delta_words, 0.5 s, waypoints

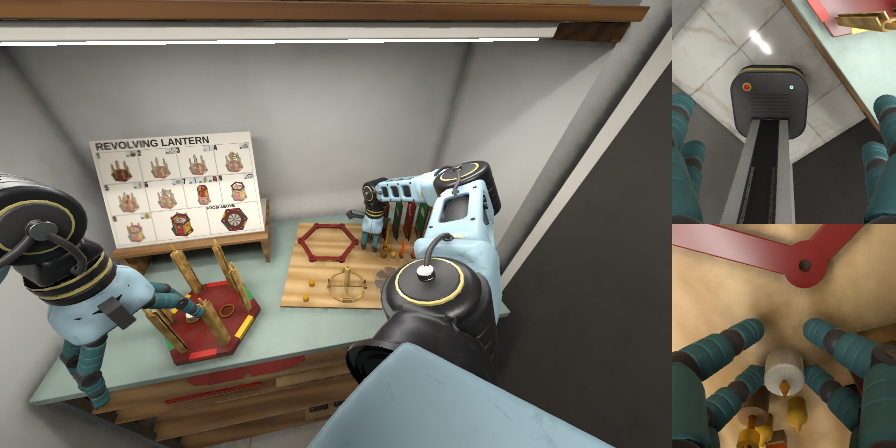R 122 596 615, 0 100 1, 29 -1 96, 24, tips 19 -20 131, 19 20 130, -19 21 131, -19 -21 131. L -265 343 157, 0 100 0, 50 0 86, 112, tips 19 66 131, 19 -66 131, -19 -66 131, -19 66 131. Base. Head -60 39. Camera 1427, 0 63 77, 100 0 0

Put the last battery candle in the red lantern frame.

R up 26 cw 1 open 2t500499501i500501501m500500501r500500501 L right 0 tipaway 0 B500500500 E501500
